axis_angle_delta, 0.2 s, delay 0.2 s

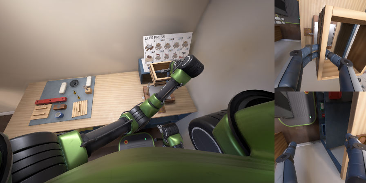R 129 -215 863, 25 1 -97, 97 0 25, 126, tips 0 -75 146, 12 74 147, -12 74 147. L 443 -279 1181, 11 0 -99, 99 1 11, 6, tips 0 13 145, 12 -10 146, -12 -10 146. Base. Head -9 60. Camera 97 -15 1686, 49 -7 -87, -15 -99 0

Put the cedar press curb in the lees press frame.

right position: 0.0 0.1 0.0; rotation: -0.98 0.13 -0.14 0.1; thumb: 0.0 0.0 0.0; index: 0.0 0.0 0.0; middle: 0.0 0.0 0.0
left position: -0.4 -0.7 -0.7; rotation: -0.09 -0.66 -0.74 0.7; gripper: 0.0; thumb: 0.0 -3.1 -2.0; index: 0.0 2.3 -1.1; middle: 0.0 2.2 -1.0
base: 0.0 0.0 0.0
